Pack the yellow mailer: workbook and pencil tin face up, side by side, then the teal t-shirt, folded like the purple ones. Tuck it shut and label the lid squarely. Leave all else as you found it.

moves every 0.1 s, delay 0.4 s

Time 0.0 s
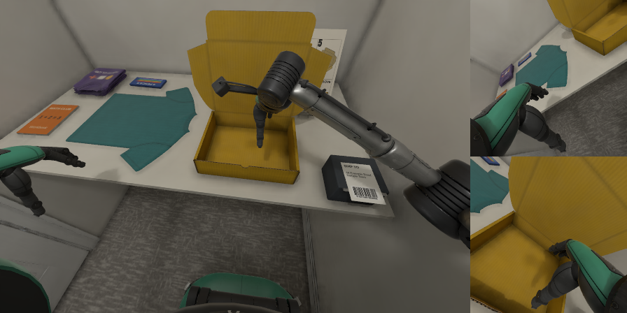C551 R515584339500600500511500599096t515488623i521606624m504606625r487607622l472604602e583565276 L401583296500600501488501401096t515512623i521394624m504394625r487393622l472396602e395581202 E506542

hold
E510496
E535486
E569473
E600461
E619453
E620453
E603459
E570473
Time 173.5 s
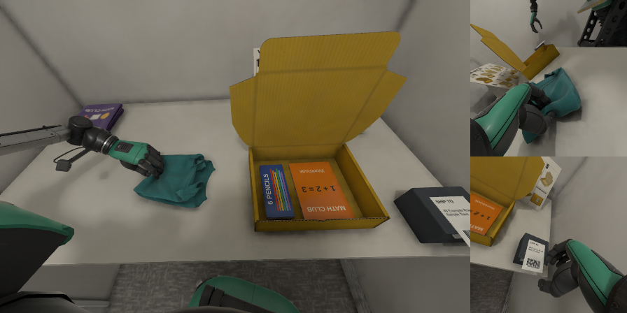C549 R614572262500600499529501596039t515520624i521574625m504574625r487575622l472576610e600522155 L428613327528596496405529515004t517458620i520438624m504439624r487441622l472439609e376535266 E517541

L500503499500500498500r500501500l500501500
L500502499500500498500t500489496m500504499
hold
L501503500i499511497r500501500
Lr500502500
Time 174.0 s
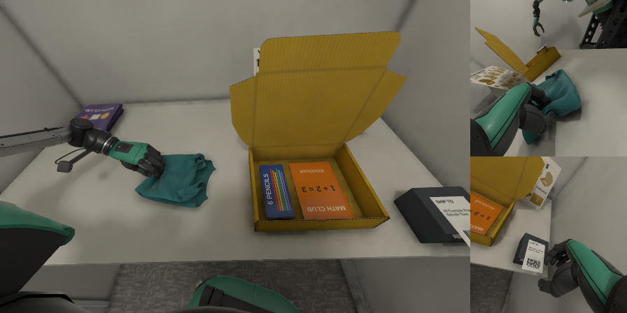C549 R614572262500600499529501596039t515520624i521574625m504574625r487575622l472576610e600522155 L428613327533594495407533515004t517458621i521438625m504439624r487441622l472440609e376536267 E517541

Li500512497l500501500
Lt500488496m500504499
hold
Lt500487495i499512496m500505498r501502500l500501500
L500503499i499513496
Ll500501500
hold
L500500499r500502499
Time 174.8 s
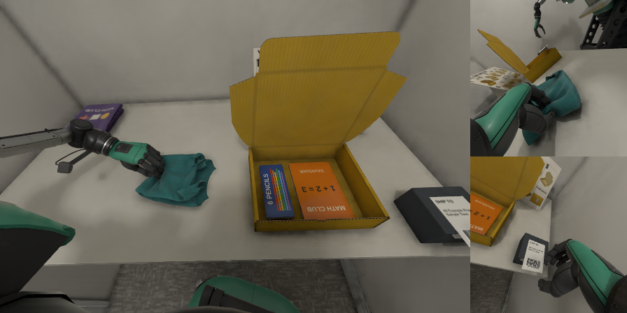C549 R614572262500600499529501596039t515520624i521574625m504574625r487575622l472576610e600522155 L429613327534594495407534515003t517458622i521438625m504440624r488443622l472442609e376537267 E517541

L501496499499500501500t500486494
L503489499500499502500m501505498
L504482499500499502500
L504478499500499503500l500501500
L505478498500499503500
L507479498500499503500i499513495
L507480498500499503500m500505498r500501500
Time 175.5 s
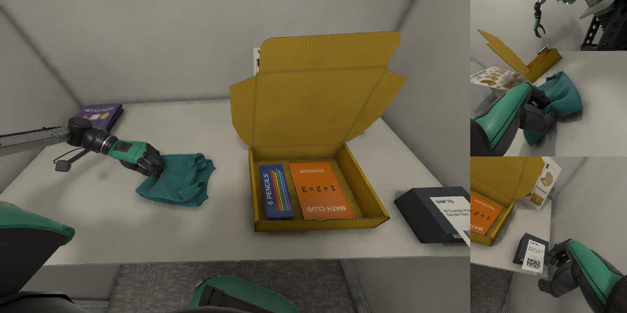C549 R614572262500600499529501596039t515520624i521574625m504574625r487575622l472576610e600522154 L429610327532595495407533514003t517458622i521439626m504441624r488444622l472443609e375534265 E517541

L508480498500499503500
L510480497501499503500
L511480496501499503500
L511480496500499503500
L511481496500498503500
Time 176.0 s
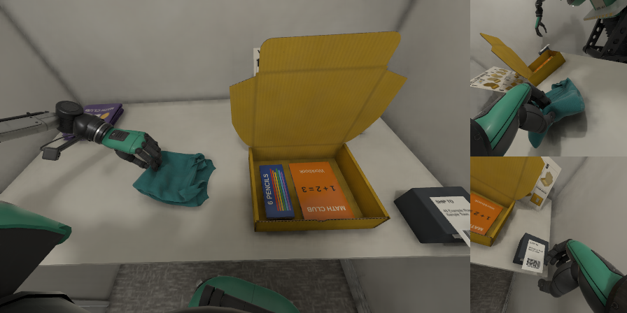C549 R614572262500600499529501596039t515520624i521574625m504574625r487575622l472576610e600522154 L433598326526596496404526513003t517458622i520439625m504441624r488445622l472444609e374530260 E517541

L511482496500498503500
L512482496500498504500
L513482496500498504500
L513482496500498503500
L513483496501498503500
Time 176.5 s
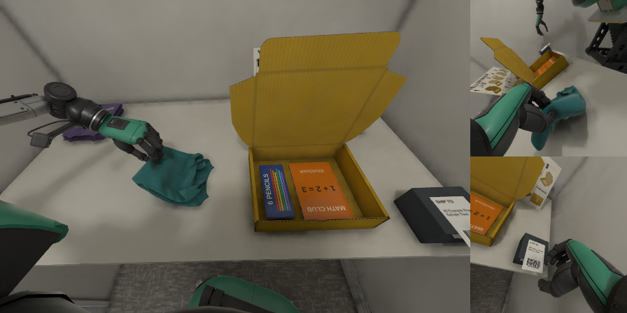C549 R614572262500600499529501596039t515520624i521574625m504574625r487575622l472576610e600522154 L438589324521598497403521510003t517458622i520439625m504441624r488445622l472444609e373527257 E517541

L514483496501498503500
L514483496500498504500
L514483495500498504500
L514484495500498503500i500513496
L515484494500498503500
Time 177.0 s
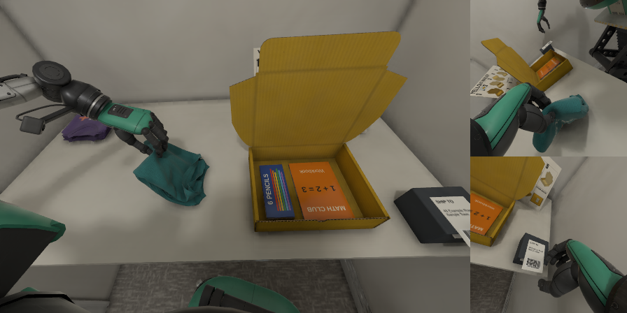C549 R614572262500600499529501596039t515520624i521574625m504574625r487575622l472576610e600522154 L444580322514599499401514507003t517458622i520439625m504441624r488445621l472444609e373526256 E517541

L514483494500499503500t501485494
L514483494500499503500
L514484494500498503500m500505498
L514484494500498502500t501484493
L513484493500498502500r500501500l500501500
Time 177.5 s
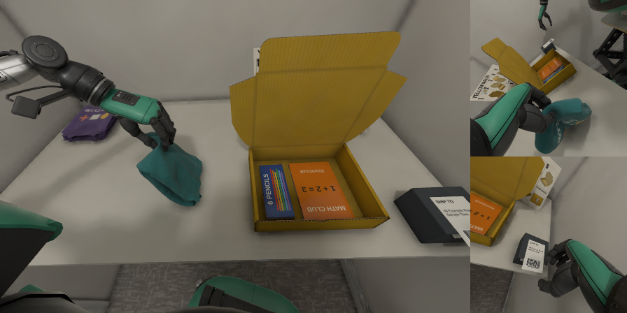C549 R614572262500600499529501596039t515520624i521574625m504574625r487575622l472576610e600522155 L452570319507600499400507503003t517459622i521440626m504441624r488445621l472444609e374527258 E517541

L512485494500498503500i500513495
L511487494
L509490495500499502500m500505498
L507492496
L504495498
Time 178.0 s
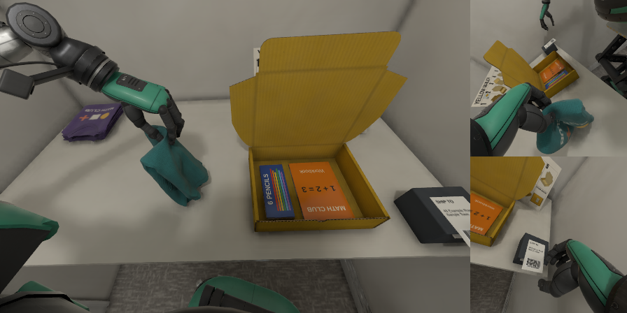C549 R614572262500600499529501596039t515520624i521574625m504574625r487575622l472576610e600522154 L459562315502600500400502500003t517459622i521440626m504441624r488446622l472444609e375529262 E517541

hold
hold
hold
hold
hold
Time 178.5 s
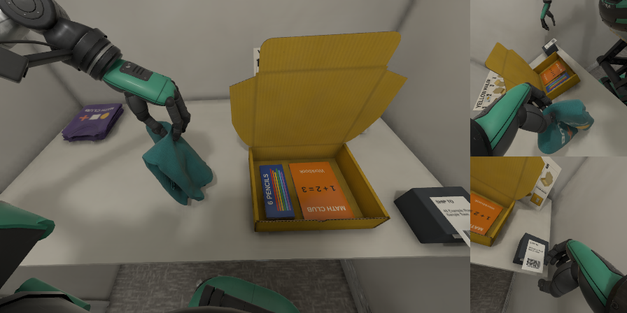C549 R614572262500600499529501596039t515520624i521574625m504574625r487575622l472576610e600522154 L462558313500600499400500499003t517459622i522440625m504441624r488446621l472444609e376530265 E517541

hold
hold
hold
hold
hold
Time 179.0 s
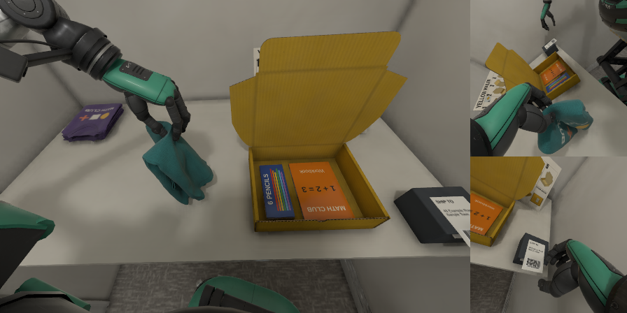C549 R614572262500600499529501596039t515520624i521574625m504574625r487575622l472576610e600522154 L462558313500600499400500499003t517459622i522440625m504441624r488446621l472444609e376530265 E517541

hold
hold
hold
hold
hold
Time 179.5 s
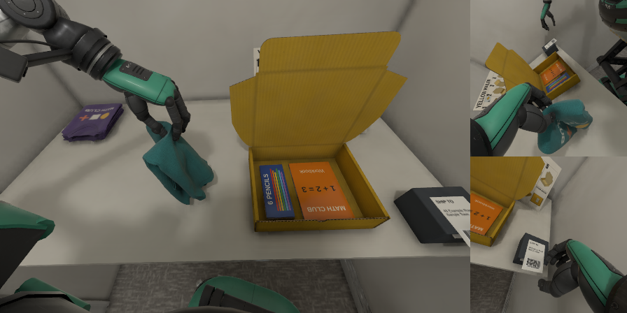C549 R614572262500600499529501596039t515520624i521574625m504574625r487575622l472576610e600522154 L462558313500600499400500499003t517459622i522440625m504441624r488446621l472444609e376530265 E517541

hold
L504501499500501500500
L509503498500502500500t500486494i499511496
L514505498500503500500t500488496i499510497m501504499
L518507498500504500500t500489496
L519508498500505500500t500490497i499509497
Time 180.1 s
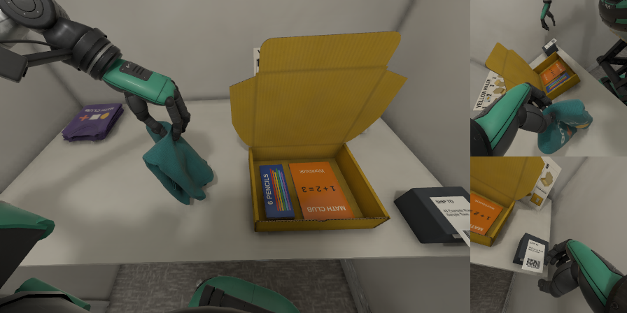C549 R614572262500600499529501596039t515520624i521574625m504574625r487575622l472576610e600522155 L463559313500600499400500499003t517459622i522440625m504441624r488446621l472444609e376530266 E517541

L519508497500505500500r500501500
L519508498500505500500t500490497
L519509498501504500500l500501500
L519509498501503501500
L519509498500501503500e512507518
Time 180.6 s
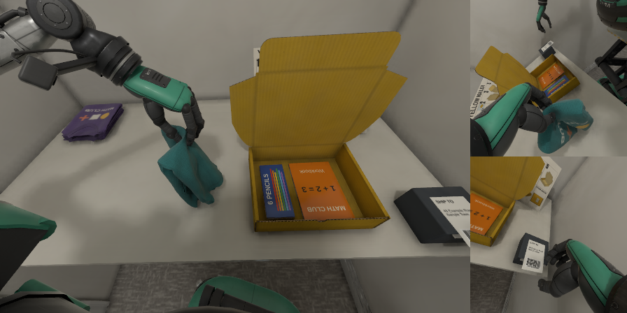C549 R614572262500600499529501596039t515520624i521574625m504574625r487575622l472576610e600522154 L471562312500600499400500506004t517460623i521440626m504442625r488446621l472444609e380535274 E517541

L519509499500501503500t499491497
L518509499501501503500
L518510498501500503500
L518510498501500503500
L519510499501501503500
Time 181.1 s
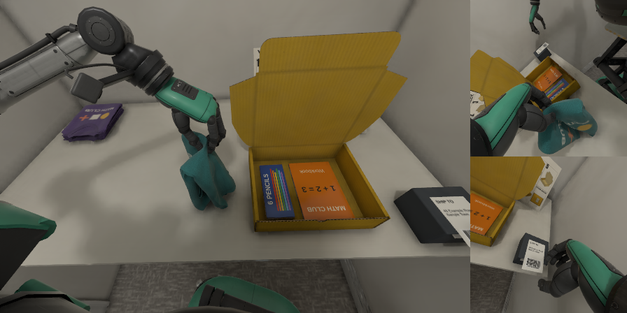C549 R614572262500600499529501596039t515520624i521574625m504574625r487575622l472576610e600522155 L482568312496600500401496512004t517460623i521440626m504442625r488447622l472445609e387540284 E517541

L519510499501501503500
L519510500500500503500
L518510500500499503500
L518510500501499503500
L518510500501499503500
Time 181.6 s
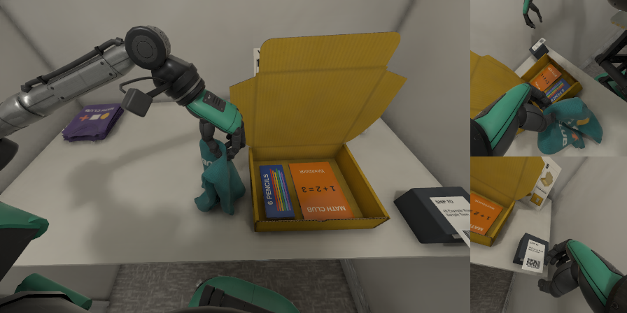C549 R614572262500600499529501596039t515520624i521574625m504574625r487575622l472576610e600522155 L490573311491600501401491513004t517460624i521440625m504442625r488447622l472445609e396545293 E517541

L519510500501499503500
L519509500501499503500
L519509500501499503500
L519508500501499503500
L519508500500499504500
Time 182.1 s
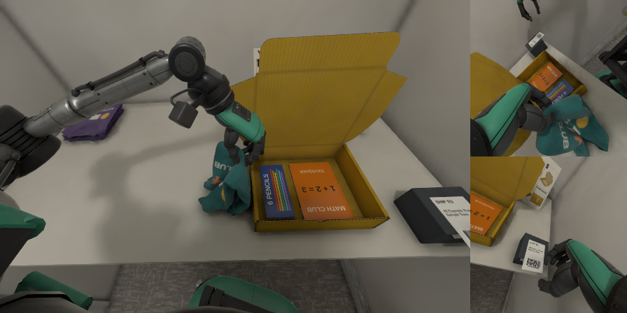C549 R614572262500600499529501596039t515520624i521574625m504574625r487575622l472576610e600522155 L501579311484599501402484511004t517460624i521441625m504442625r488447621l472445609e406549301 E517541

L519508500500498504500
L520508500501499503500
L520507500501499503500
L520506500501499503500
L520506500501499503500e523497507
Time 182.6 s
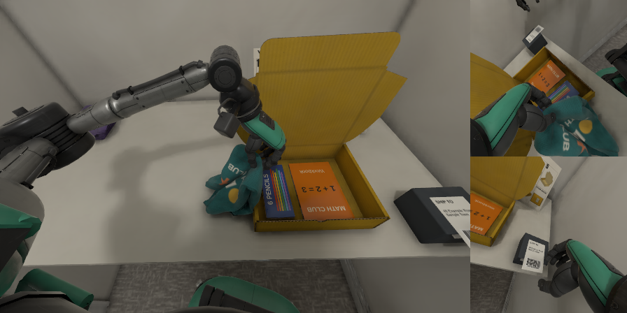C549 R614572262500600499529501596039t515520624i521574625m504574625r487575622l472576610e600522155 L510583311478597501403478509004t517460624i521441625m504442625r488447621l472445609e418551306 E517541

L518505500500499503500
L516504500500499502500
L512503500501499502500
L508502500
L504500500
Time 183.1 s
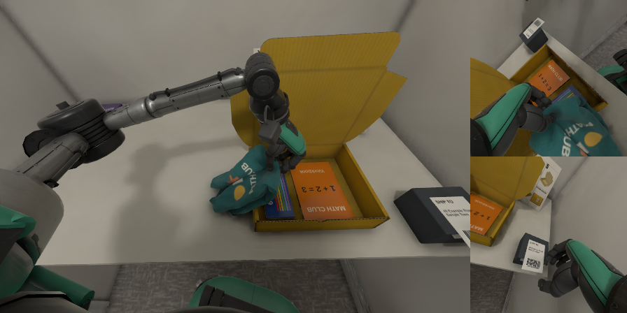C549 R614572262500600499529501596039t515520624i521574625m504574625r487575622l472576610e600522154 L521587311471596501405471506004t517460624i521441625m504442625r488447621l472445609e431551310 E517541

hold
hold
hold
hold
hold
